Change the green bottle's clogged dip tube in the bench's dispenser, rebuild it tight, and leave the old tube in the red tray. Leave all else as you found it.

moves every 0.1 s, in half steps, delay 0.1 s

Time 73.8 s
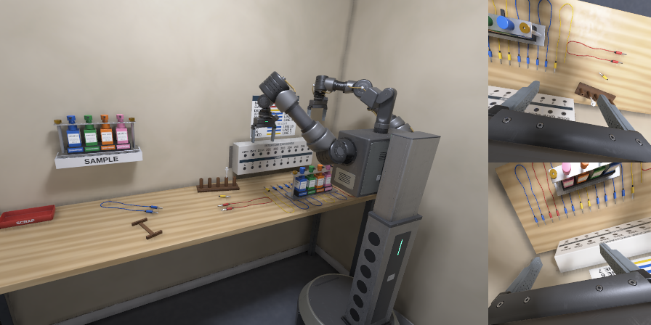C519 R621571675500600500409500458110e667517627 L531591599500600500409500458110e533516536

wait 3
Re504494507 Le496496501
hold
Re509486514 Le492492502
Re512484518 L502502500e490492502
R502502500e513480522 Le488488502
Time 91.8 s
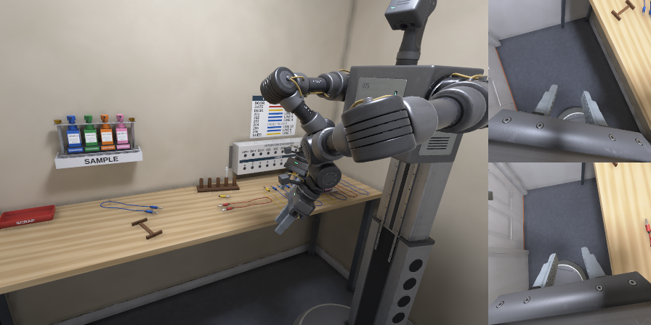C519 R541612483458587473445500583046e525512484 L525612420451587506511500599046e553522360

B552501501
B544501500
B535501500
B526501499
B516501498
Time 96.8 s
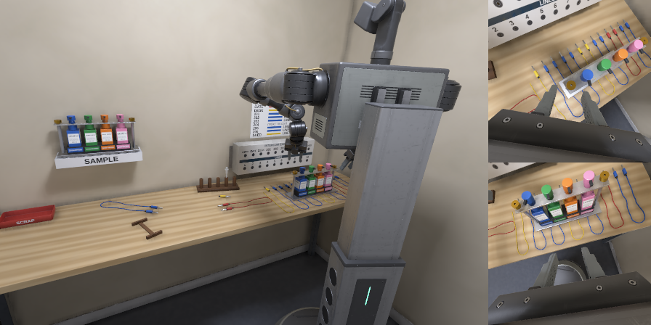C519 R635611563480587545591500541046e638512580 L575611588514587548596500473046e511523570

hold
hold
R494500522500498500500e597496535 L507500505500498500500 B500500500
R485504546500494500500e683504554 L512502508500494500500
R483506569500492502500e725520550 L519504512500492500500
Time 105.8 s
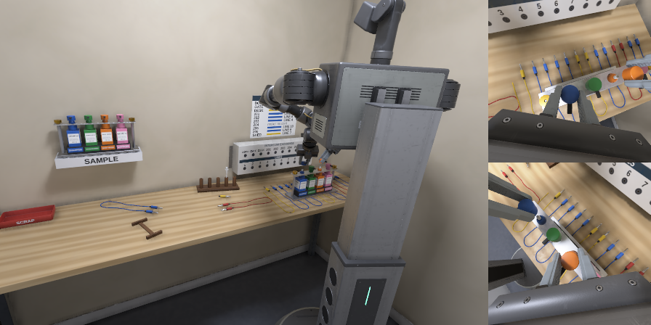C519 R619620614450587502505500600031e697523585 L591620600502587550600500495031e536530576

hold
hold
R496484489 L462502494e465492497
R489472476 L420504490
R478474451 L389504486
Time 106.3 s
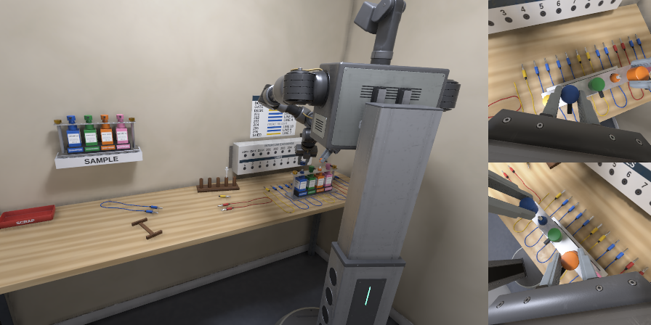C519 R619618612450587502505500600031e698521585 L584621599502587550600500495031e529529575

R465490430 L380504484
R461500418 L378504482
R462506416 L380506484e377490446
R467516419 L385506485
R468526423 L385504485
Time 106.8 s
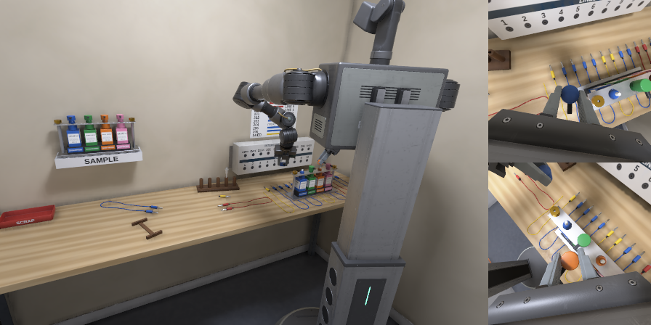C519 R610618594450587502505500600031e697523586 L555622595502587550600500495031e499527563

R472544432 L382504483
R475558446500498502500e473548497 L380506484
R484574462e478558492 L380510484
R492582481 L385518485
R500588492 L401540488
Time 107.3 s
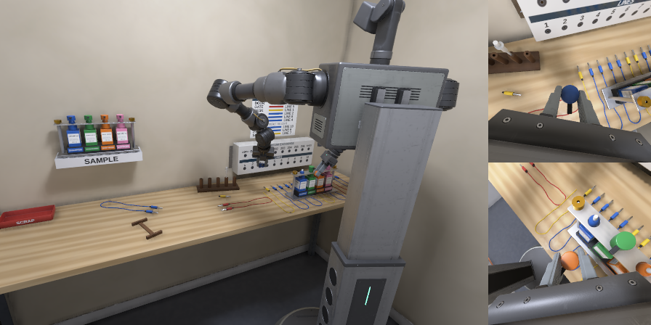C519 R605633582450586502504500600031e691536584 L526624591502587550600500496031e473526540

R502590498 L420568488e462542432
R502590500 L450594494
R500588502 L475610497
R500588502e488574470 L494618499
R500584502e487572466 L500616500
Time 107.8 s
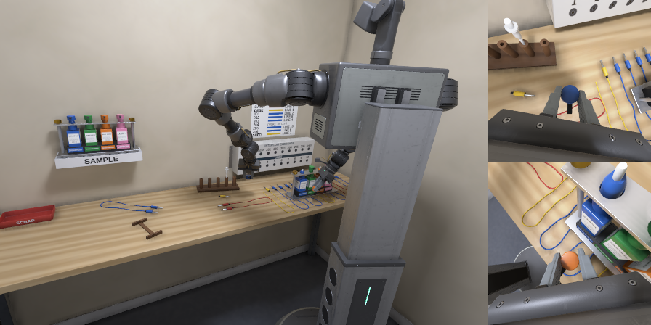C519 R605655582450586502504500600031e687553579 L514647589502587550600500496031e471540533

R502574500 L504610499
R502560500 L504598499
R502544498 L504576497
R500532498 L504554499
R500516500 L504528499
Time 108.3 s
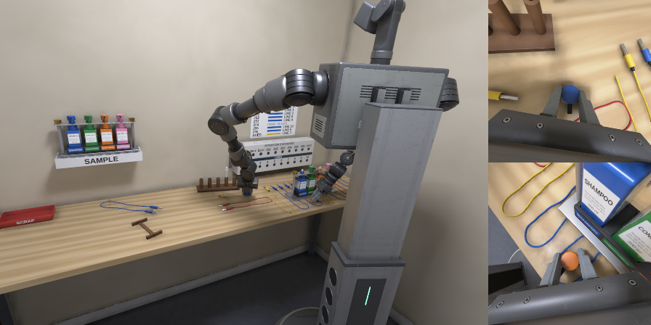C519 R605669581449586502504500600031e683564573 L514669589502587550600500495031e481555535

R502506500500500500511 L502510500500500500516
hold
hold
hold
hold
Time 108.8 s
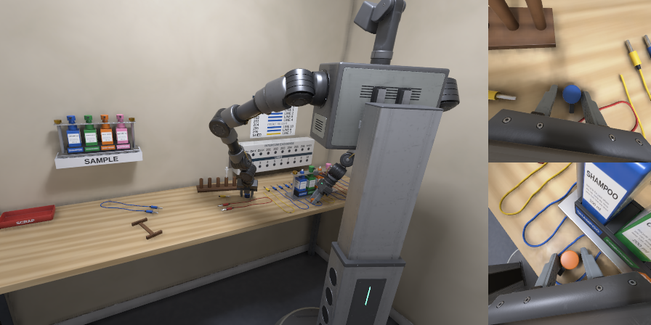C519 R605669581449586502504500600041e683564573 L513669589502586550600500496046e481556535

hold
R498482502 L506474501
R498462502500502500504 L506442501500500500500e476456503
R500438502 L501408504
R502428498500500500500 L502394500
R500418498 L500382500
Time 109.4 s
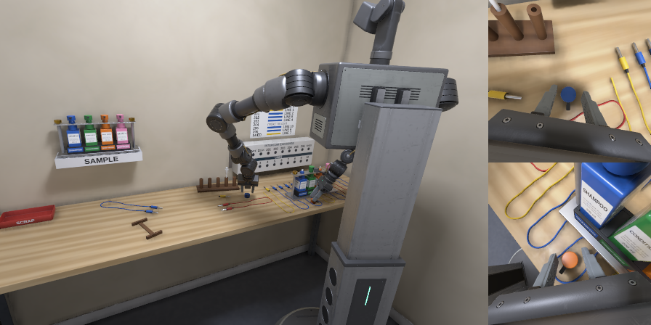C519 R605661582449586502505500600045e687557576 L514657589502586550600500496047e474545534

R500416500 L502382500
R500414500 L511386502
R500416500 L528392507e489438508
R500416500 L558412513e514452538
R502418502 L583436518e540472565
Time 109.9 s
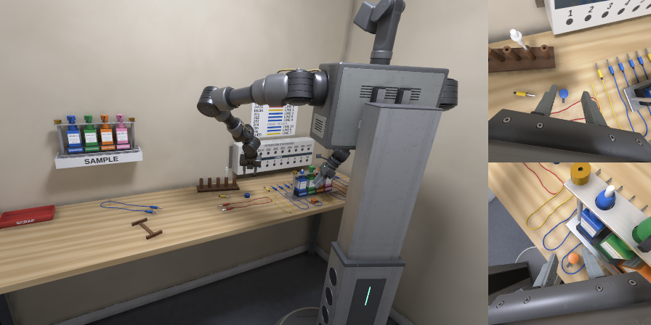C519 R605641581449586502504500600045e693543582 L518629590502586551600500496047e469530533

R506416511 L606462521e565490587
R514422520 L613482524e585502597
R526434536 L617492523
R536448548 L617494523
R543468559 L617492523
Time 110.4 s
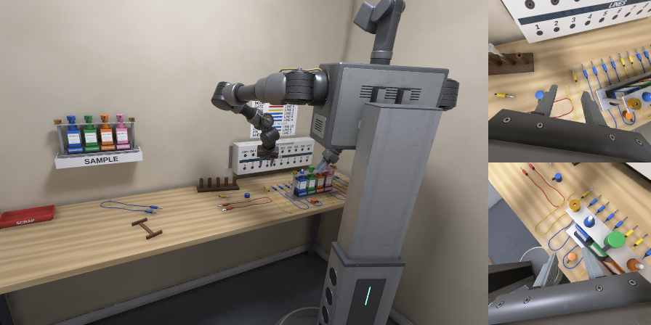C519 R609622586449586502504500600045e699529584 L543622595502586550600500495047e488530555

R548484564 L617494523
R551496567 L615494521e622502567
R551498569 L615494521
R549500570 L615492521
R549500570e510484498 L615492521
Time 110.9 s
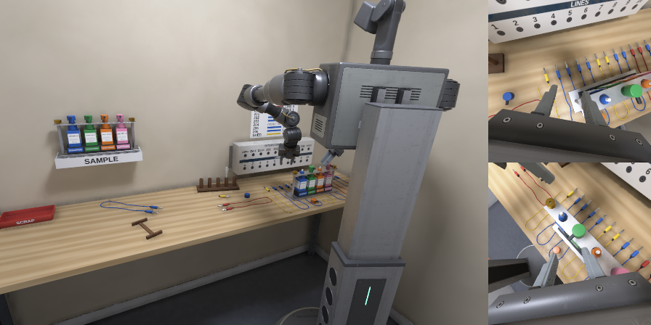C519 R620619603449586502504500600045e706525583 L572621601502586550600500496047e517531571

R551500569e506488501 L615492521
R549500568 L613494522
R545500560 L610494520
R537500552 L600494518
R523500532 L564496511
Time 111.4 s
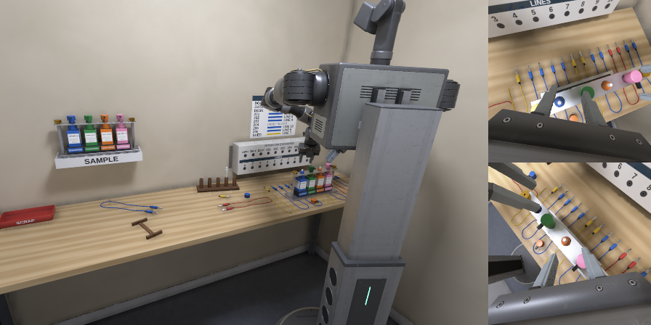C519 R632619619449586502504500600045e707524583 L600619607502587550600500496047e545533576

R509500513 L525498503
hold
R496498499
hold
hold
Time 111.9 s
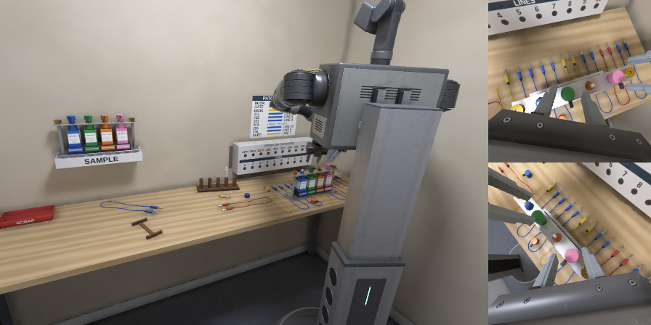C519 R634619622450586502504500600045e707524583 L605619607502586550600500496047e548533576

hold
R500502502 L500500502
L498500502
R498500500500500498500
hold
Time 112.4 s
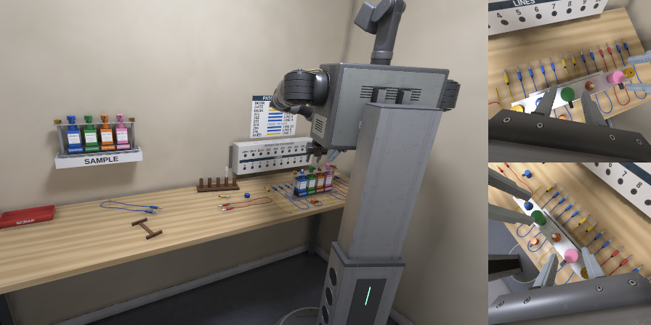C519 R634619622449586502504500600045e706524583 L605619608502586550600500496047e548533576

hold
hold
R500524500 L502524500
R498548498 L500548498e507526493
R497558496 L500558498
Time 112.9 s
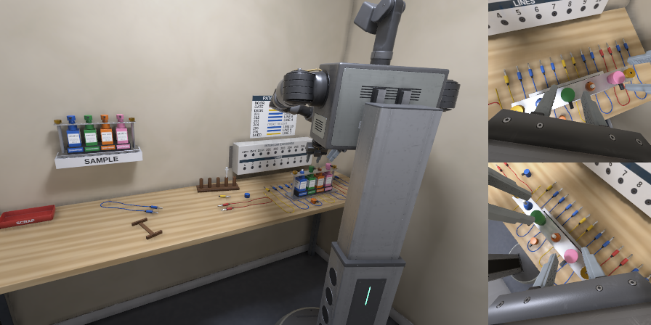C519 R634622622450587502504500600045e705527583 L605622608502587550600500496047e548535575

R498546500 L498546500
R500528500 L500526500
hold
L500500500
R504502501502500500500 L500500500
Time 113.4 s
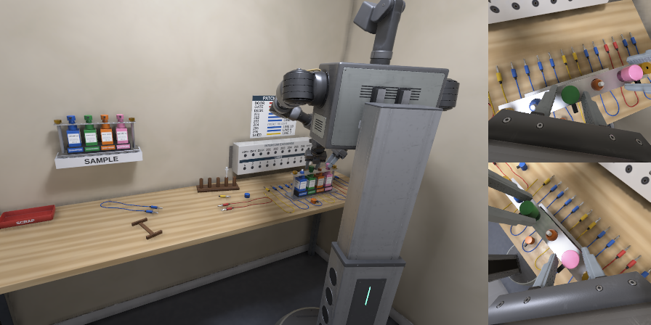C519 R633629622450587502504500600046e702531583 L605629608502586550600500496047e549539574

R502502502502500500460 L500500502500500500460
R502502500500500500460 L500500500500500500460
R502502502500500500460 L500500500500500500460
R504502501500500500469 L500500500500500500460
hold
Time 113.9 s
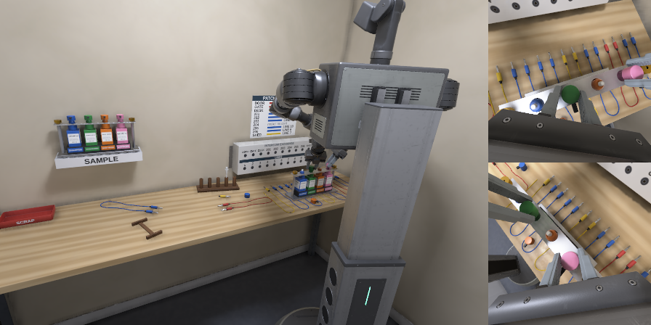C519 R633629622449586502504500600031e703531583 L605629608502586550600500496031e549539574

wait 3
R504498501
R506492501
R506486501
R504482501
R504476501
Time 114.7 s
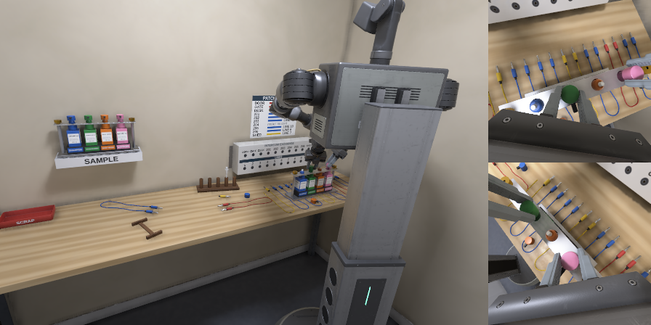C519 R633629622450586502504500600030e703531583 L605629608502587550600500496030e549539574

R504468501
R504452501502500500500 L500494498
R504442501 L500490498
R502464498 L502486500
L502480500
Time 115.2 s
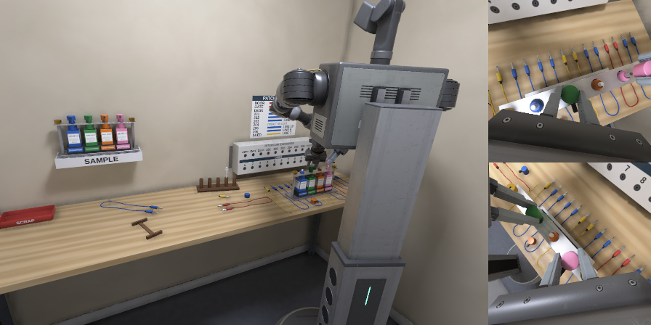C519 R634621622450587503505500600030e706525583 L605629608502587550600500496030e548539574

L502476500
L502470500
L502458500
L499458496
L500470500
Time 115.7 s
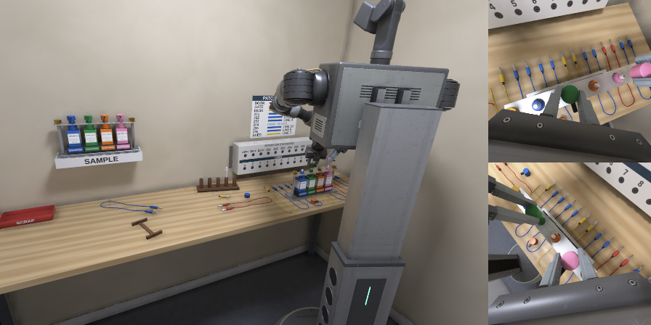C519 R634620622450587503504500600030e706525583 L605623608502586551600500495030e548534575

hold
hold
hold
hold
hold
